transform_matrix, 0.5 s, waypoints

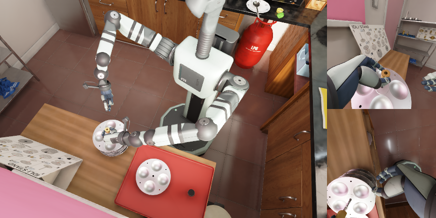R 495 -278 149, 60 64 -48, -33 -36 -87, 20, tips 12 23 104, 20 55 105, 5 55 106, -8 33 55. L 584 -171 178, -29 -76 -58, -94 35 1, 9, tips 12 -25 104, 14 -54 105, 6 -38 53, -8 -37 47. Base. Camera 707 274 1049, -39 -30 -87, -62 78 0
right matrix: 0.733 -0.328 0.597 0.495 -0.681 -0.356 0.640 -0.278 0.003 -0.875 -0.484 0.149; gripper: 0.020; thumb: 0.012 0.023 0.104; index: 0.020 0.055 0.105; middle: 0.005 0.055 0.106; ring: -0.008 0.033 0.055
left matrix: -0.197 -0.936 -0.291 0.584 -0.544 0.352 -0.762 -0.171 0.816 0.009 -0.579 0.178; gripper: 0.009; thumb: 0.012 -0.025 0.104; index: 0.014 -0.054 0.105; middle: 0.006 -0.038 0.053; ring: -0.008 -0.037 0.047
base: 0.000 0.000 0.000

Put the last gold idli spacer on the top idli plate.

right thumb: 0.013 0.022 0.104; ring: -0.008 0.034 0.055
left matrix: -0.197 -0.936 -0.291 0.583 -0.544 0.352 -0.762 -0.170 0.816 0.008 -0.579 0.170; gripper: 0.000; thumb: 0.014 -0.039 0.100; index: 0.015 -0.041 0.101; ring: -0.008 -0.036 0.047
